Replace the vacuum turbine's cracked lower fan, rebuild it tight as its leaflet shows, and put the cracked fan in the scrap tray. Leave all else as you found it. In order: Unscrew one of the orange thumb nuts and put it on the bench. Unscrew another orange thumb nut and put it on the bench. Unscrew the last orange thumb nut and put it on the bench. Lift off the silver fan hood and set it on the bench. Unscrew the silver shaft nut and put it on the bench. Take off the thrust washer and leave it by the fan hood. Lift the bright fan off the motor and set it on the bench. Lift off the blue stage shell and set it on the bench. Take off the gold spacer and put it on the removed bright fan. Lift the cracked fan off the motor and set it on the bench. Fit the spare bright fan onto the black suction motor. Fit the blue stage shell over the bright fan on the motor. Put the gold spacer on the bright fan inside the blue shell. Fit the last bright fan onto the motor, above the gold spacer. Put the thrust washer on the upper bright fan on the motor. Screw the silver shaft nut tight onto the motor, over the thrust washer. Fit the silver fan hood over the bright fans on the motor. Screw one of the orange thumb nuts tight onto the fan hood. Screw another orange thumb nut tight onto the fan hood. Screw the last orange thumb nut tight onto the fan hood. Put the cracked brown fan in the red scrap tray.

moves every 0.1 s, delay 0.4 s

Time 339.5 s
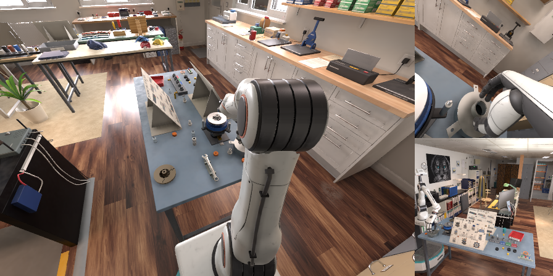C545 R551655402500600500592500539055t521528677i533604678m509605678r486557594l470555585e524536297 E478545

hold
Rt500503500i500496500m500497500
Rt500505500i500494500m500495500
Rt500505500i500494500
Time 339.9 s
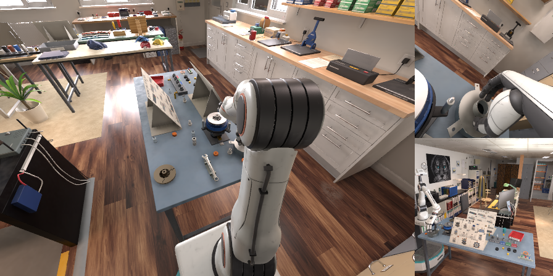C545 R551657402500600500592500539055t521528677i533604678m509605678r486557594l470555585e524536298 E478545

Rt500504500i500494500m500495500
Rt500504500i500494500m500495500
Rt500504500i500494500m500495500
Rt500499500i500499499m500495500
Rt501508498i500495498m500497498r500500498l500500499
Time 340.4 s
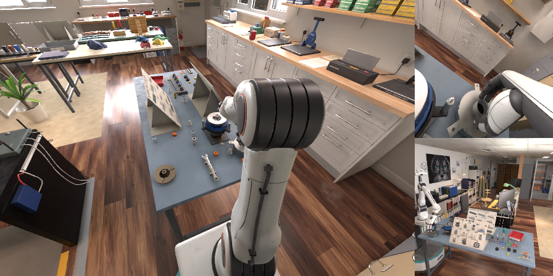C545 R551657402500600500592500539045t521533677i533598678m509600678r486557594l470555585e524536298 E478545

Rt501518496i499491497m500494497r500500496l501500496
Rt502523495i499489498m500492497r500500496l501501496
Rt501518496i499491498m500493498r500500496l502501496
Rr500500496l501501496
